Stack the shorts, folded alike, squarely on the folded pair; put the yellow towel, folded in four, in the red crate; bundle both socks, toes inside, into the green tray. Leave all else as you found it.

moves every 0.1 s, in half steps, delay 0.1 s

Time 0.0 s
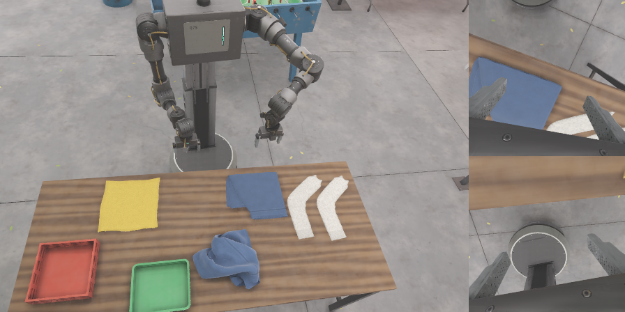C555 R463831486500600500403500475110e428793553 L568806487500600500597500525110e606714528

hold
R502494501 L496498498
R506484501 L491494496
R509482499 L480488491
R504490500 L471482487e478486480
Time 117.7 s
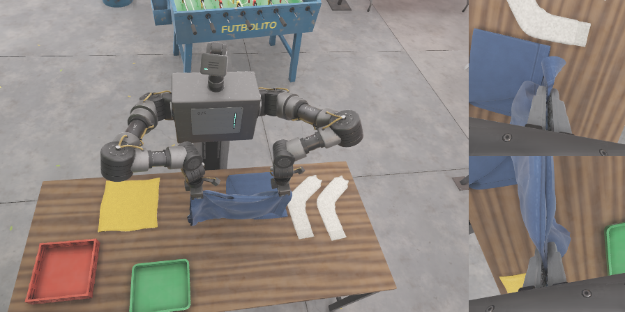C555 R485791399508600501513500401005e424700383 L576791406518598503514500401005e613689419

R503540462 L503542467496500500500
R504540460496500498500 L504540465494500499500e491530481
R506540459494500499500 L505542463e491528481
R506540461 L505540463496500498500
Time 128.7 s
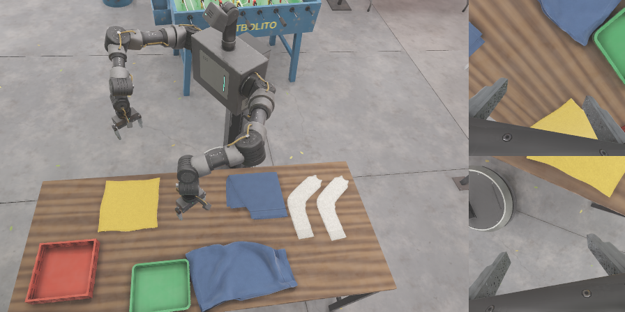C555 R394798490501600500426500433110e388708553 L478798387500600500426500433108e529711410

L501500498 B471502445
B474502450
L503502497 B478502457
R499500497 B482501464
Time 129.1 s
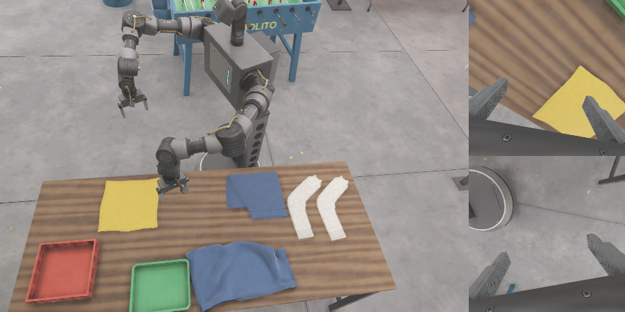C555 R394797526500600500413500450110e399708584 L456797409500600500414500450108e513711419

R500502496 B485501471
B489501478
B492501484
R500500496 L502500496
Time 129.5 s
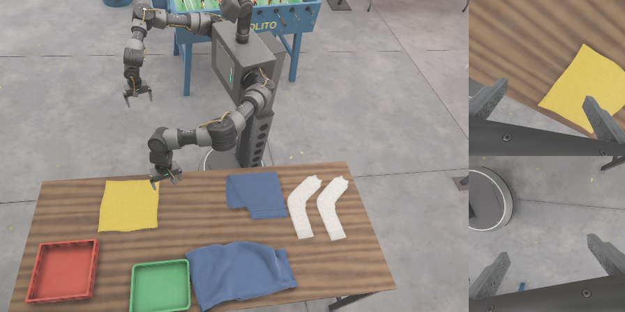C555 R397798542500600500409500458110e407708599 L448798419500600500409500458108e506711424

B500501500
R499500497 B501501505
B500501511
B500501518
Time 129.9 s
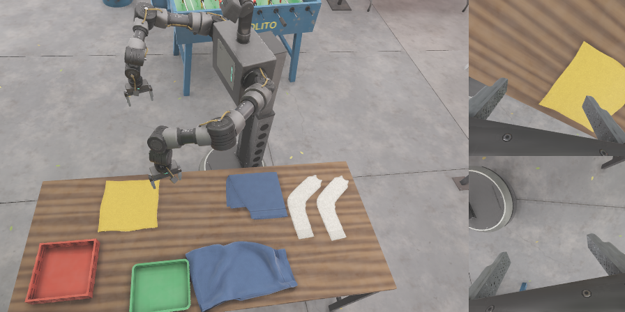C555 R398798543500600500409500459110e408708599 L448797420500600500409500458108e506711424

B500501524
R503498499 L504498500 B500501529
B500501535
B500501541
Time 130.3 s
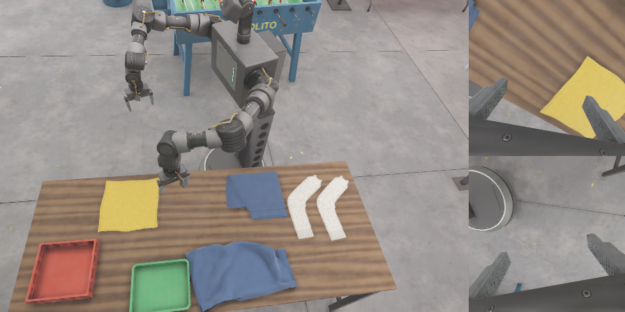C555 R400797533500600500412500452110e407708590 L459797414500600500412500452108e517711422

R501500498 B500501544
L502500501 B500501550
B500501555
R503498499 B499501559
